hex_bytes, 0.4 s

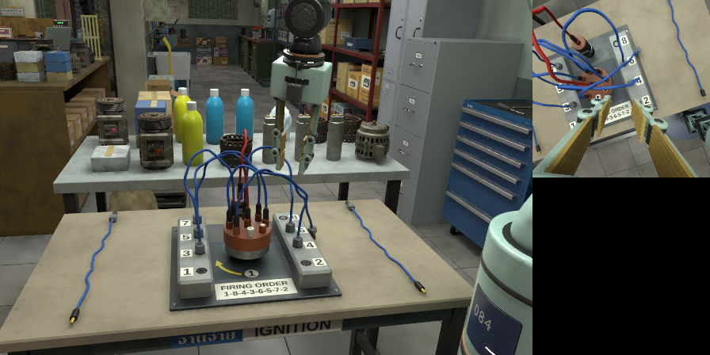R 72 335 1010, -4 99 14, 95 8 -30, 44. Base. Camera 655, 1 35 94, 100 -3 0

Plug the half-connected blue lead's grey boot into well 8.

A0C9FD7F68B3611953C01800800800
